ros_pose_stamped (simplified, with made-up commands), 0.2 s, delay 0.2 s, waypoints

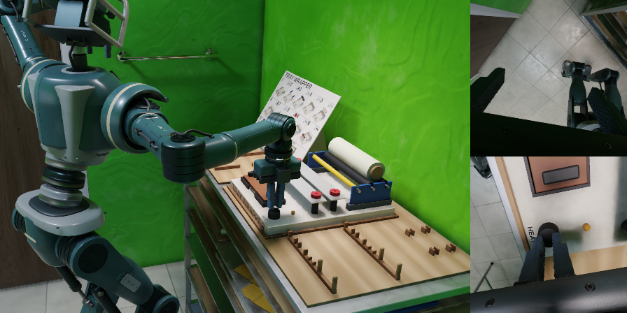R 229 -530 78, 0 1 -100, 89 -46 0, 12. L 356 412 328, 0 0 -100, 0 -100 0, 110. Base. Camera -660 -1153 640, 70 60 -37, 66 -75 3
right_pose: {position: {x: 0.2294, y: -0.5301, z: 0.0784}, orientation: {x: -0.854, y: -0.520, z: -0.001, w: 0.002}}
right_gripper: {position: 0.0120}
left_pose: {position: {x: 0.3564, y: 0.4120, z: 0.3281}, orientation: {x: 1.000, y: 0.000, z: 0.000, w: 0.000}}
left_gripper: {position: 0.1100}
base: {forward: 0.0000, left: 0.0000, turn_left: 0.000}

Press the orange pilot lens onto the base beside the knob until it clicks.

right_pose: {position: {x: 0.2310, y: -0.5288, z: 0.0824}, orientation: {x: -0.852, y: -0.523, z: 0.000, w: 0.000}}
left_pose: {position: {x: 0.3564, y: 0.4120, z: 0.3277}, orientation: {x: 1.000, y: 0.000, z: 0.000, w: 0.000}}
base: {forward: 0.0000, left: 0.0003, turn_left: 0.000}
